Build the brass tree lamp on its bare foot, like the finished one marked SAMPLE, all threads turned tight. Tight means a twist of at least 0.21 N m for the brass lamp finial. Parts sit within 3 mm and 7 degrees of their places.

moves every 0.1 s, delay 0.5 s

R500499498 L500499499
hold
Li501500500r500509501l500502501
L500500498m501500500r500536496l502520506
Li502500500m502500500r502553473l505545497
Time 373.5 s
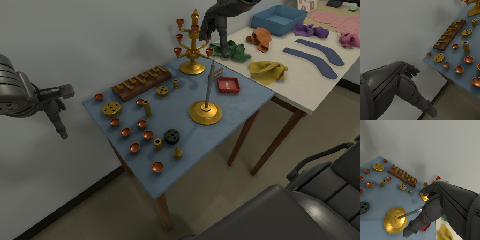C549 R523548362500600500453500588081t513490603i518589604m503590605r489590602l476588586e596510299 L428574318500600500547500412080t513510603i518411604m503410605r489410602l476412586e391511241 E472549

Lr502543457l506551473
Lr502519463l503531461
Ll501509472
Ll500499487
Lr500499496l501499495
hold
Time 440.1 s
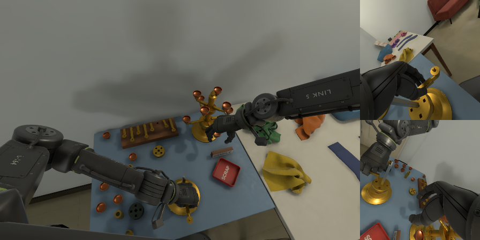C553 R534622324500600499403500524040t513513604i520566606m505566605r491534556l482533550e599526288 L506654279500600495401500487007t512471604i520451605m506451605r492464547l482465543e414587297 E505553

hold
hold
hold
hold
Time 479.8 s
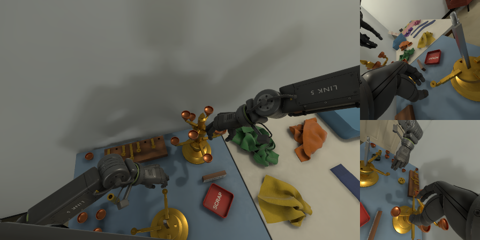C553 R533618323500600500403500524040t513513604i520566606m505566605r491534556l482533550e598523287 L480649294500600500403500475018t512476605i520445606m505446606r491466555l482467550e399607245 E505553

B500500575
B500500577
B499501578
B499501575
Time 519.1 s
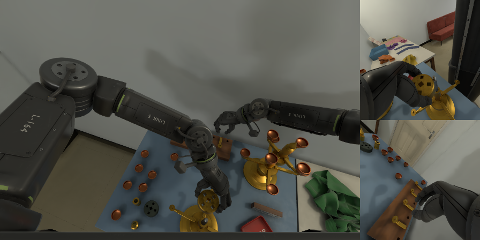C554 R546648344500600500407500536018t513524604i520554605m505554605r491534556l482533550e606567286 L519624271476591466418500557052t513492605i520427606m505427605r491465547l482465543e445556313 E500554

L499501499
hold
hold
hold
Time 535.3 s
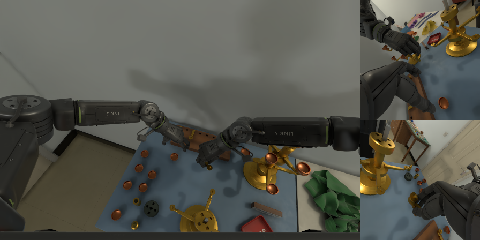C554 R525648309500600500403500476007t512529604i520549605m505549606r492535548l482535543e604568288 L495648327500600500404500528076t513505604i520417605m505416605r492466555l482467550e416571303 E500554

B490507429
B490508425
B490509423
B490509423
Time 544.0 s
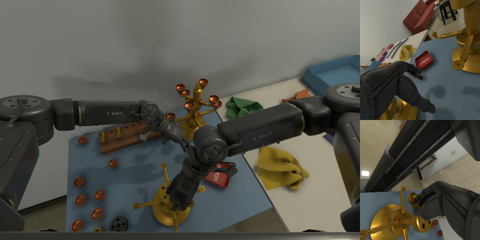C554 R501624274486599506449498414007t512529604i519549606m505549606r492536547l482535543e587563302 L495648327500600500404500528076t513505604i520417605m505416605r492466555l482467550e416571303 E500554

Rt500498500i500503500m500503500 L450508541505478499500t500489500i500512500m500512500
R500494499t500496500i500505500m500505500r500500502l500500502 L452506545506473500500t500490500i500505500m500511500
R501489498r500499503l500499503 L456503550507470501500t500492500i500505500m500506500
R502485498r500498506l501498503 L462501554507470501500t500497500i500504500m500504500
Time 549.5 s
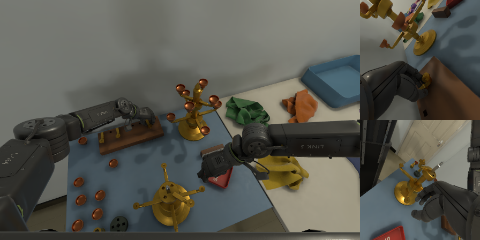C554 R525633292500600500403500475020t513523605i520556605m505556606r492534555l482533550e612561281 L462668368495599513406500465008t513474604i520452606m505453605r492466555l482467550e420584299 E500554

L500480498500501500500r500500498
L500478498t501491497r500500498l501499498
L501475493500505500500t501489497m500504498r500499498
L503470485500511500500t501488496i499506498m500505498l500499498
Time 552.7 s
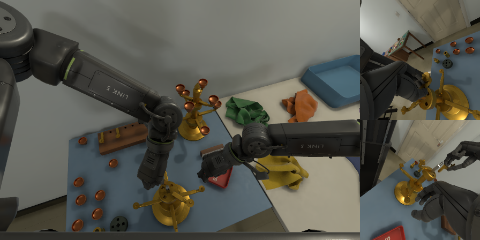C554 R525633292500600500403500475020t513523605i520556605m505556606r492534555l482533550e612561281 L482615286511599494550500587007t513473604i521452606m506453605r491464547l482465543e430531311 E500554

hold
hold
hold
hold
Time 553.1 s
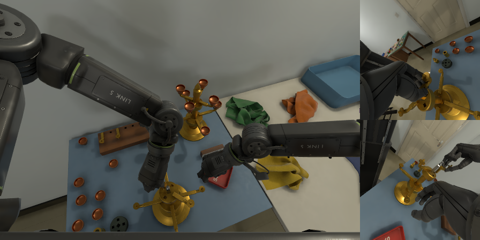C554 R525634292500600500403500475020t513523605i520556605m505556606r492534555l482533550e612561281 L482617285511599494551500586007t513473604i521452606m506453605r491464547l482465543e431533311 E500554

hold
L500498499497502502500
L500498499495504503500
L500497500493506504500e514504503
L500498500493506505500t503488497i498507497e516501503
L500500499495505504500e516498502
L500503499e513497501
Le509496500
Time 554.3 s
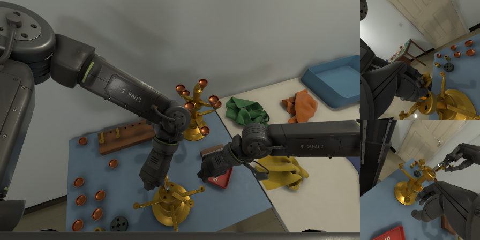C554 R525634292500600500403500475020t513523605i520556605m505556606r492534555l482533550e612560281 L482617285505599485556510582007t514473604i520452606m506453605r491464547l482465543e436533312 E500554

hold
hold
hold
hold
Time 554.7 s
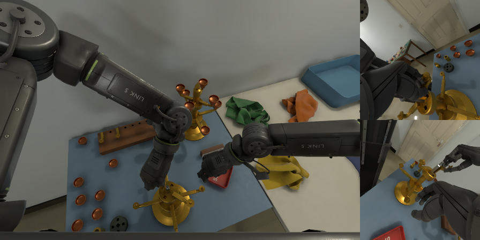C554 R525633292500600500403500475020t513523605i520556605m505556606r492534555l482533550e612560281 L482617285504599484557511582007t514473604i520452606m506454605r491464547l482465543e438532312 E500554

L498500498
hold
hold
L499500499
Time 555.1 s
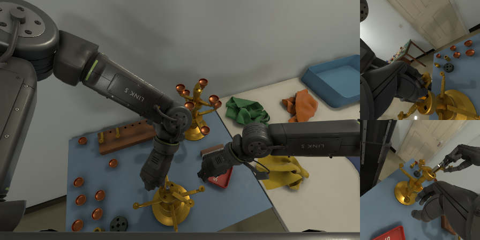C554 R525633292500600500403500475020t513523605i520556605m505556606r492534555l482533550e612560281 L482617285504599485557510582007t513473604i520452606m505453605r491464547l482465543e438532312 E500554

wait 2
L497500499502503498500
L496500499504506497500
L496501499
L497502499
L498503499
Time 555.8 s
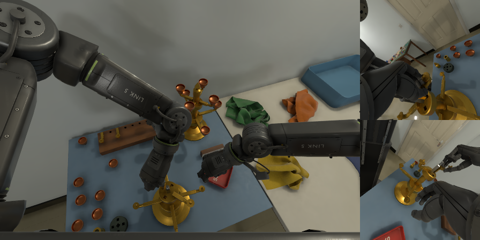C554 R525633292500600500403500475020t513523605i520556605m505556606r492534555l482533550e612560281 L482617285504599485557510582007t513473604i520452606m505453605r491464547l482465543e438532312 E500554

L499504499501501500500
L499505499
L499505499
hold
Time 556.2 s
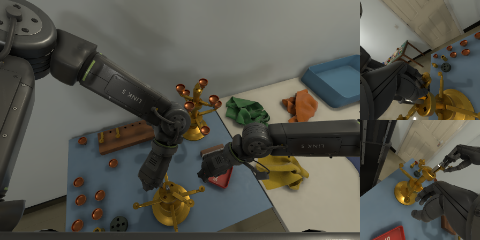C554 R525633292500600500403500475020t513523605i520556605m505556606r492534555l482533550e612560281 L482617285506599487561507579007t513473604i520452606m505453605r491464547l482465543e438531312 E500554

hold
hold
hold
hold
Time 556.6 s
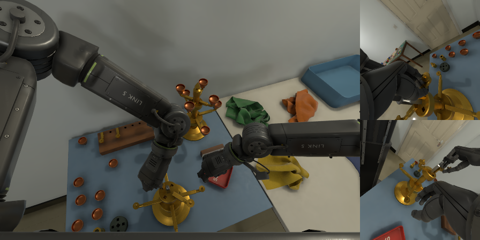C554 R525633292500600500403500475020t513523605i520556605m505556606r492534555l482533550e612560281 L481619285506599488562506579007t513473604i520452606m505453605r491464547l482465543e438531312 E500554

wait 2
L499504499501501499500
L499509499502502499500
L499512498
L499512499
L499508499
hold
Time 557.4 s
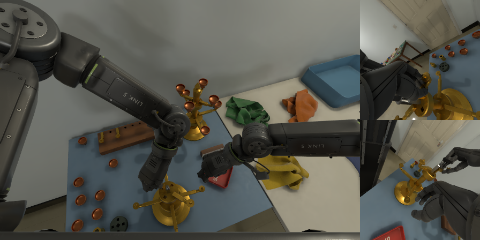C554 R525633292500600500403500475020t513523605i520556605m505556606r492534555l482533550e612560281 L481620285506599488562506579007t513473604i520452606m505453605r491464547l482465543e439532312 E500554

hold
hold
hold
Lt500488496m500503499
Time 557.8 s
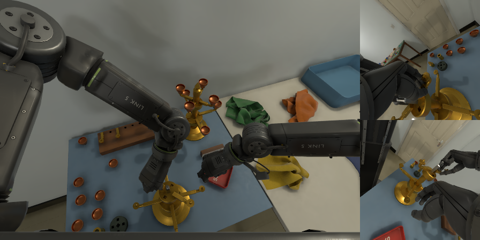C554 R525633292500600500403500475020t513523605i520556605m505556606r492534555l482533550e612560281 L481623285506599490563504578007t513473604i520452606m505453605r491464547l482465543e440534313 E500554

hold
hold
R511499499 Lt500494498i499503499m500502499
R523499499 Lt501500500i500501500m500501500
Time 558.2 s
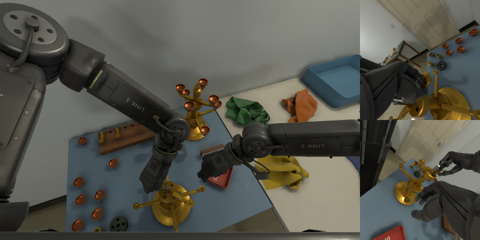C554 R525633292500600500403500475020t513523605i520556605m505556606r492534555l482533550e612560281 L481624285506599490563504578007t513473604i520452606m505453605r491464547l482465543e440534313 E500554

R538499498 Lt500501500i500499500m500499500
R546500498 Lt500501500i500498500m500498500
R545500498 Lt500502500i500498500m500497500
R538500498 L500498499t500503500i500497500m500497500
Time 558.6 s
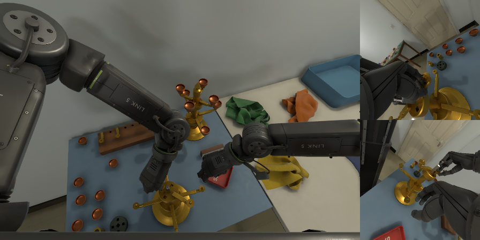C554 R525633292500600500403500475020t513523605i520556605m505556606r492534555l482533550e612560281 L481624285506599490563504578007t513472604i520452606m505453605r491464547l482465543e440534313 E500554

R524499499 L499493499t500504500i500494500m500494500r500501503l500501503
R512499499 L498487500t500502500
L498481500t500499500r500501506l501502505
L500478503t500499500r500500504l500500503
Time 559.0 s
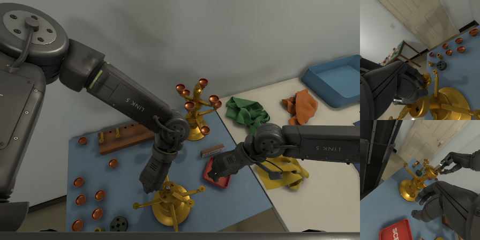C554 R535633292500600501403500475020t513523605i520556605m505556606r492534555l482533550e618558272 L481624285506599490563504578011t513475604i520451606m505452605r491464547l482465543e440534313 E500554

L509482513r500500502l500500501
L516490524r500500502l500500501
L518509536
L513527543l500500501
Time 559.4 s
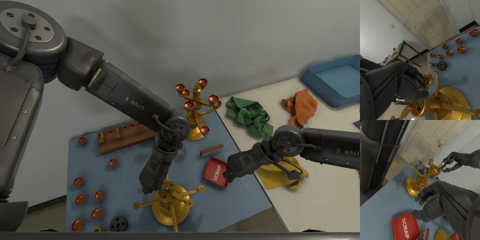C554 R545633292500600501403500475020t513523605i520556605m505556606r492534555l482533550e622556264 L481622285506599490563504578020t513478604i520445606m505446605r491465549l482465545e439533313 E500554

L496541542501504500500r500500501l500500501
L478547538502509501500
L462548532504516501500
L452547527505522502500r500501501e497518501
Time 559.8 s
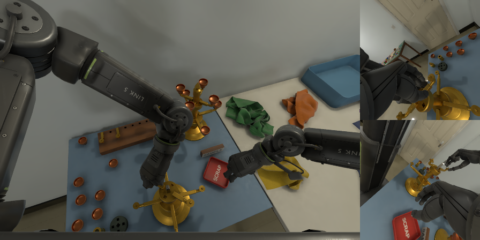C554 R545633292500600500403500475020t513523605i520556605m505556606r492534555l482533550e623556264 L484617289506599490563504578020t513477604i520444606m505445605r491465553l482466548e439530312 E500554

L446544524506526502500
L443541524507528502500
L440536526507528501500
R499500499e499500502 L438531528506527501500e473512497
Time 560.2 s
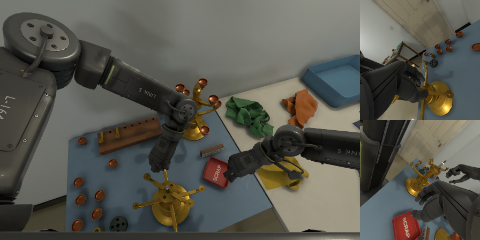C554 R545633291500600500403500475020t513523605i520556605m505556606r492534555l482533550e622556264 L485627302506599489565504575020t513477604i520444606m505445605r492466555l481466549e443539314 E500554

Re498499504 L437524531505522501500e468511494
L436519533504516501500
L435512535
L435507538502505500500
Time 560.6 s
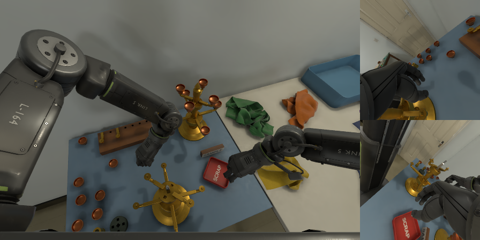C554 R545633291500600500403500475020t513523605i520556605m505556606r492534555l482533550e622556264 L469642312502600494582502557020t513477604i520444606m505445605r492467555l482466549e441545314 E500554

L436502539
L437499541e470507490
L438499541e470513488
L439502540e475521489
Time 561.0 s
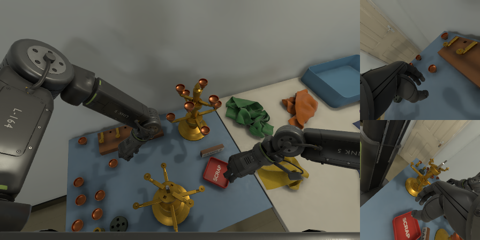C554 R545633291500600500403500475020t513523605i520556605m505556606r492534555l482533550e622556264 L450650322501600499594500535020t513477604i520444606m505445605r492467556l482466549e432548313 E500554

L446509534e482528490
L456516527e492533493
L471520517
L483520508
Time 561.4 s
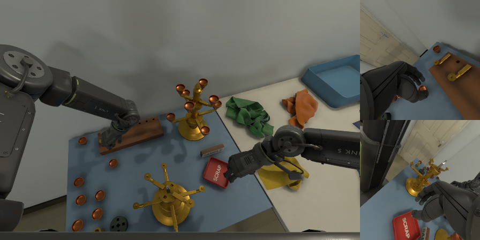C554 R545633291500600500403500475020t513523605i520556605m505556606r492534555l482533550e622556264 L431652335501600500595499531020t513477604i520444606m505445605r492467556l482466549e422549310 E500554

L492515502
hold
L499503499
L500501499
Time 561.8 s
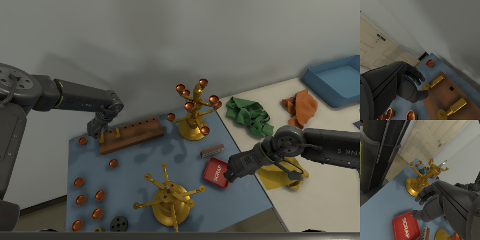C554 R545633291500600500403500475020t513523605i520556605m505556606r492534555l482533550e623556264 L414654347501600500595499531020t513477604i520444606m505445605r492467556l482466549e416556307 E500554

hold
hold
hold
hold
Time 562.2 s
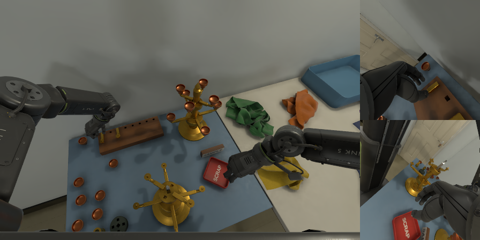C554 R545633291500600500403500475020t513523605i520556605m505556606r492534555l482533550e622556264 L410660350501600500595499531020t513477604i520444606m505445605r492467556l482466549e416562306 E500554

hold
L500505499
L500510499
L500515499e506519498
L500516499e505520496
L499516498
L499515498
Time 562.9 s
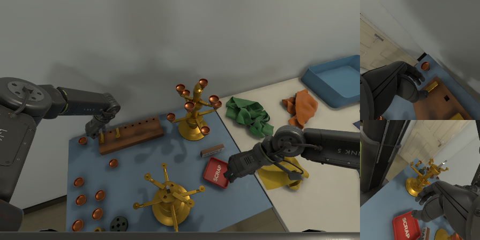C554 R545633291500600500403500475020t513523605i520556605m505556606r492534555l482533550e623556264 L410660350501600500595499531020t513477604i520444606m505445605r492467556l482466549e417562306 E500554

hold
L500505499
hold
hold
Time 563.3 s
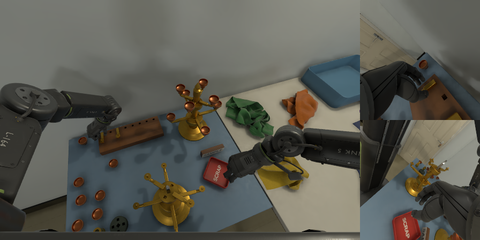C554 R545633291500600500403500475020t513523605i520556605m505556606r492534555l482533550e622556264 L410664350501600500595499531020t513477604i520444606m505445605r492467556l482466549e418567306 E500554

hold
Lt500497500i500505500m500503500l501501501
Lt500495500i500507500m500505500
Lt500495500i500507500m500505500
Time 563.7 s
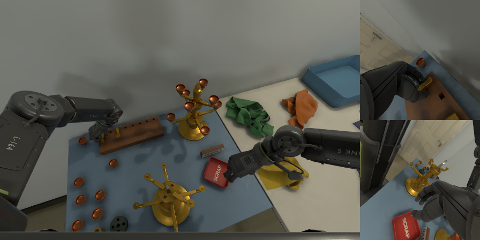C554 R545633291500600500403500475020t513523605i520556605m505556606r492534555l482533550e623556264 L410668350501600500595499531020t513477604i520444606m505445605r492467556l482466549e419571305 E500554

Lt500495500i499507499m500505500
Lt500495500m500505500
Lt500500499i499502499m500506500
Lt500495498i499504498m500502498
Lt501489496i499506498m500503497r500500498l500500498
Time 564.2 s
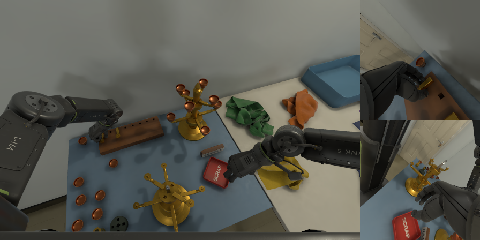C554 R545633291500600500403500475020t513523605i520556605m505556606r492534555l482533550e623556264 L410668350500600500595499531014t513475605i520448606m505447605r492467556l482467550e419571305 E500554

L500499499t501484495i499507498m500503497
L500494499t501486496m500504498r500500497l501500498
L499488499m499505498l501500498
L499484499t501488496r500500498
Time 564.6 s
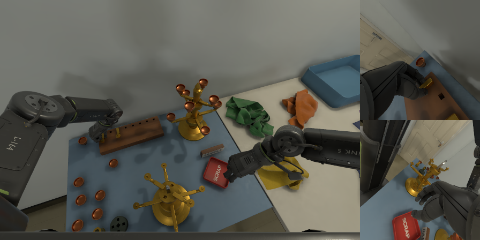C554 R545633291500600500403500475020t513523605i520556605m505556606r492534555l482533550e623556264 L410668350500600500595499531009t513473605i520451606m505452606r492467556l482467550e419571305 E500554

L499481499r500500498l500500498
L500480498
L502478498r500500498l500500498
L510476493
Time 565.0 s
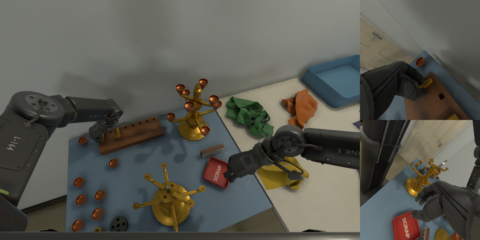C554 R545633291500600500403500475020t513523605i520556605m505556606r492534555l482533550e623556264 L410668350501600500595499531007t513471604i520451606m506451605r492467554l482467548e419570305 E500554

L521474487r500500498l500499498
L537476479
L549479472499500500500
L558485467m500506497r500499499l500499499e516483510
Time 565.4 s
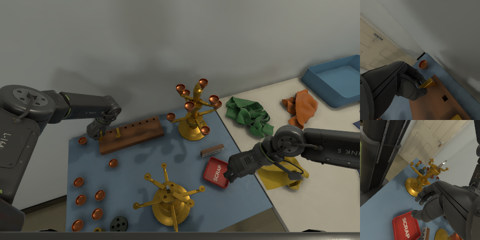C554 R545633291500600500403500475020t513523605i520556605m505556606r492534555l482533550e623556264 L410663350501600501595499530007t512471604i520452606m505451605r492467551l482467546e416566305 E500554

L562489465e525485513
L564492464e533486515
L565492463e538488515
L564491461r500499499e545484515
